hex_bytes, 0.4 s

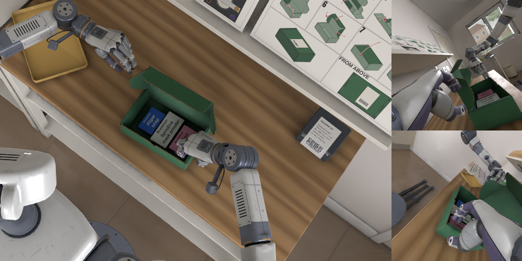R 92 1430 431, -9 99 6, -84 -11 54, 37, tips 15 20 125, 24 72 125, 7 72 125, -10 40 62, -22 39 57. L -109 1358 676, 55 70 -45, -65 70 29, 36, tips 15 -21 124, 24 -73 125, 6 -73 125, -10 -40 66, -21 -39 59. Base. Camera 2385, 7 94 34, 100 -7 0

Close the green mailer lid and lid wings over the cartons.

6DD58F5E33D28627D89DF80080080080080F8017F48018008008038167FC7FE8118008008008008008009E9800800800800800800800800800800800800800800800800800800
